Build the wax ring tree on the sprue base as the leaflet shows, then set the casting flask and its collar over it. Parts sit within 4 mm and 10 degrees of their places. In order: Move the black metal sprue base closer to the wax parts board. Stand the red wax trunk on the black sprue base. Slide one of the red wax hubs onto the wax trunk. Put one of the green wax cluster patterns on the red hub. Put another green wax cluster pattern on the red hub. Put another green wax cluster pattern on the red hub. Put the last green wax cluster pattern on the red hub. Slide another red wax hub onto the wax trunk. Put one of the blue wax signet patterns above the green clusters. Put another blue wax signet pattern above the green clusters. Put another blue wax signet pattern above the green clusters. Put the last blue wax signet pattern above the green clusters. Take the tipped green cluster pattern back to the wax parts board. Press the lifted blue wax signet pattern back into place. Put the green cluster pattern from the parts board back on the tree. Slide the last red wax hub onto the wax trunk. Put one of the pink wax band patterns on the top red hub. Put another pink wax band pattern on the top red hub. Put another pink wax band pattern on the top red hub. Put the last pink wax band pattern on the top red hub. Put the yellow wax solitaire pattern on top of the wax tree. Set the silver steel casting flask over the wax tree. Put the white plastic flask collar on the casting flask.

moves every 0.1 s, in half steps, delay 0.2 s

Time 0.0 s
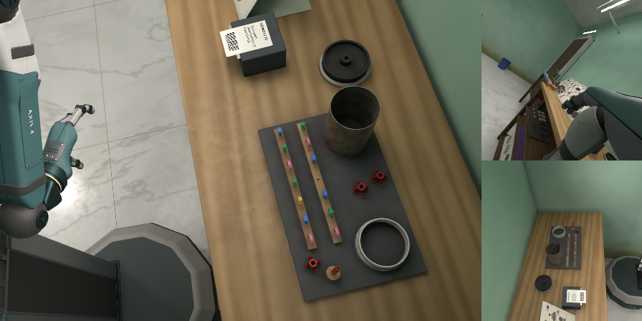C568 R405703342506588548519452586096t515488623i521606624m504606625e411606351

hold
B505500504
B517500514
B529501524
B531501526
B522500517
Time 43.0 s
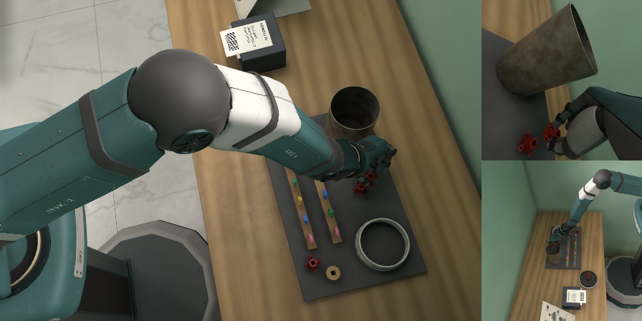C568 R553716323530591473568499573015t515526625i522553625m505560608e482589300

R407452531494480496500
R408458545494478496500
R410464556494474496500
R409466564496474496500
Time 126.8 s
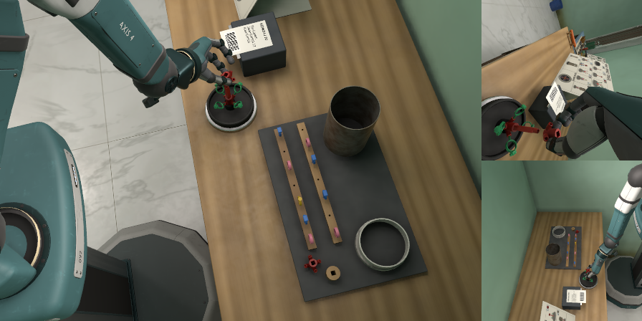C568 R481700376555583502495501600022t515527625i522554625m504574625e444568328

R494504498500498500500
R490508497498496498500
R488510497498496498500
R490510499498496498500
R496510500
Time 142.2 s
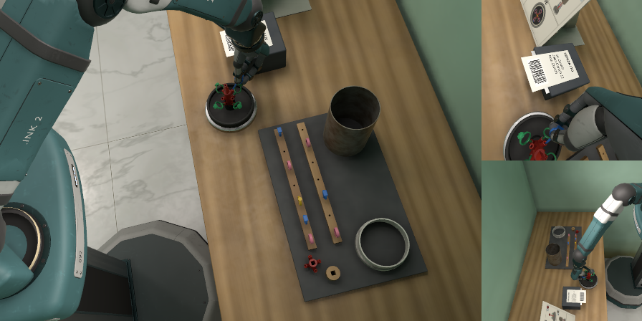C568 R489712382461586468565551557000t515540624i524550625m506552625e456586334

hold
hold
R498502494
R495506492
R496508494
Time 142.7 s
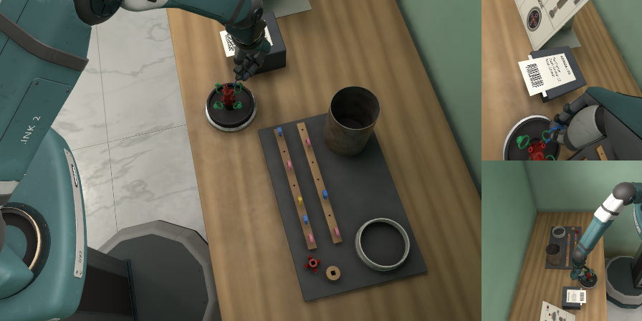C568 R489712382461587469565550557000t515540624i524550625m506552625e456586334

R500506496
R502506498
R500504498
R498502498
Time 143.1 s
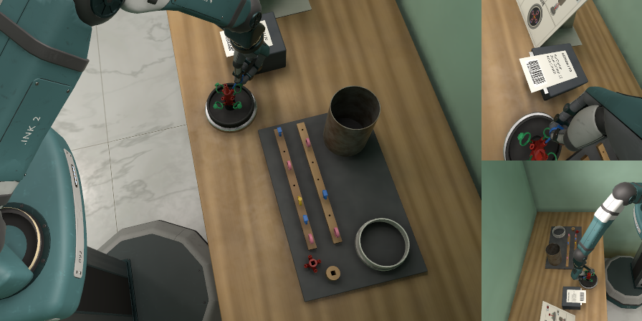C568 R489713381461587469565550557000t515540624i524550625m506552625e457586334

R498502498
R498502498
R498502498
R498500500
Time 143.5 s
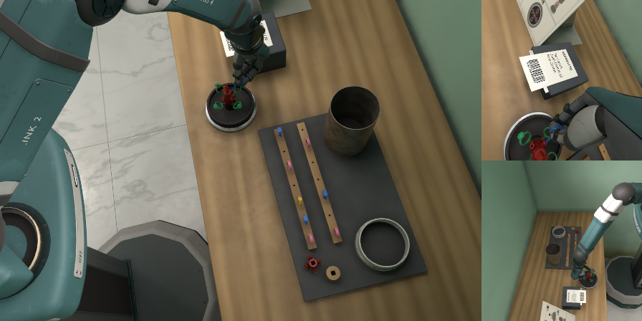C568 R488714381461587469565550557000t515540624i524550625m506552625e457586334

R498500500
hold
hold
R498502498498498500500t501505498
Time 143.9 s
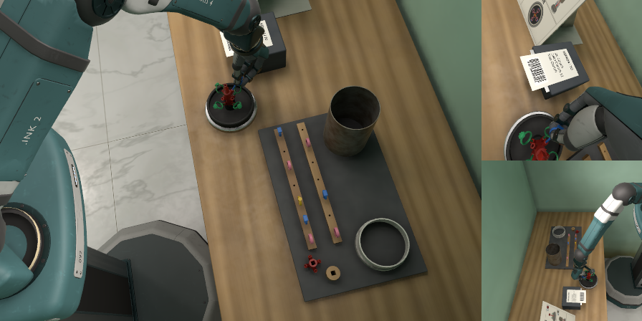C568 R488714381461587469565550557000t515540624i524550625m506552625e457586334

Rt502506498i498495498m500497499
R496504498
R496504498500500500500
hold
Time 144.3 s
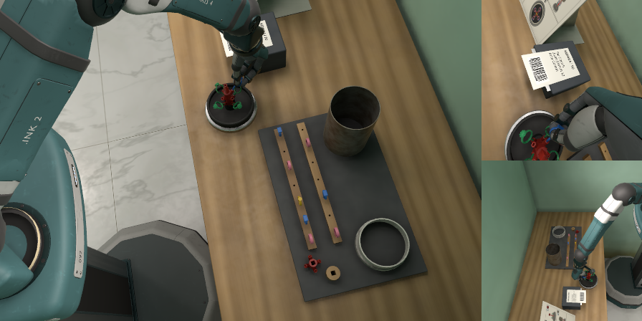C568 R487715380461586468564551557000t515540623i524550625m507552625e457587334

R498502498
hold
hold
Rt501506498m499497498
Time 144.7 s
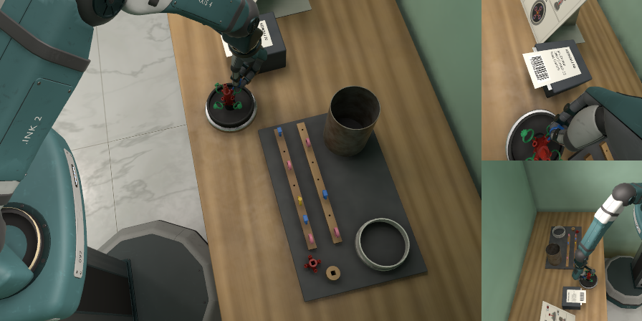C568 R487715380461586468564551557000t515540623i523550625m507552625e457587334

hold
Rt501507498i499494498m500496498
hold
Rt500497500i500502501m499500500
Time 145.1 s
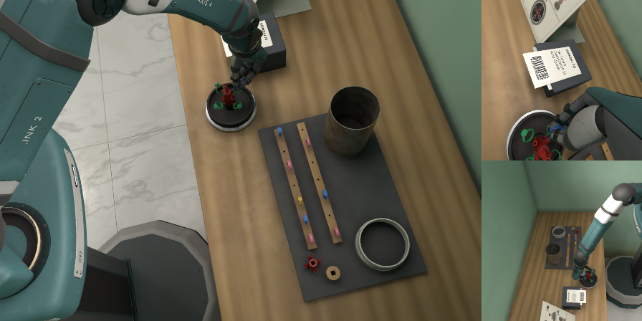C568 R487715380461586468564551557000t515540624i524550625m506552625e457587334

Rt501498499m499500500
Rt502498499i500503501
Rt502498499i500503501
Rt502496500
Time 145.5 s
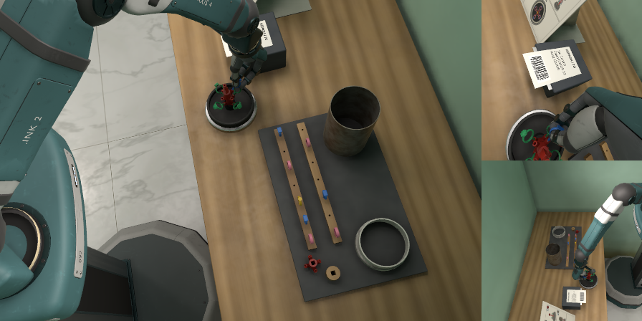C568 R487715380461586468564551557000t516538623i524553626m506552625e457587334

Rt500494501i501503501
Rt498492501i500503500m500501500
Rt497493501m499502500
Ri499503501
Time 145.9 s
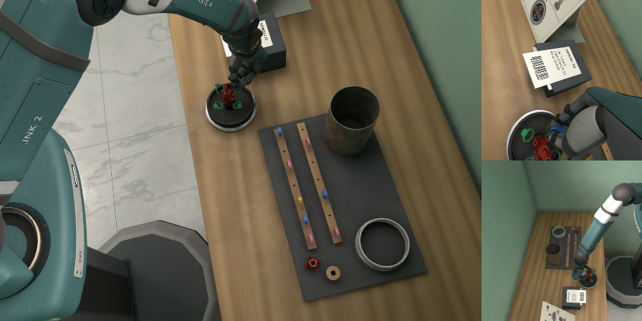C568 R487715380461586468564551557006t517533623i524556627m506552625e457587334

Ri499503501
Ri499503501
Ri499503500
Ri499503500
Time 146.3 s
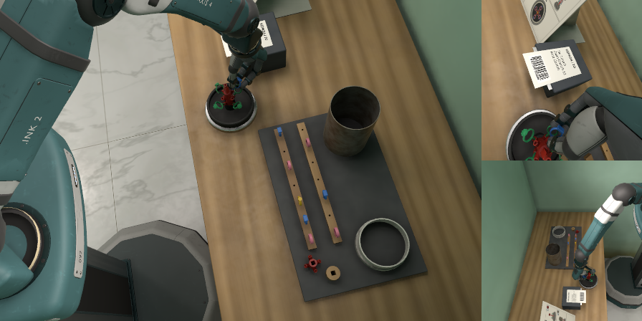C568 R487715380461586468564551557012t514529624i523557628m505554625e457587334

Rm499501500
Ri500503501
Ri500503501
hold
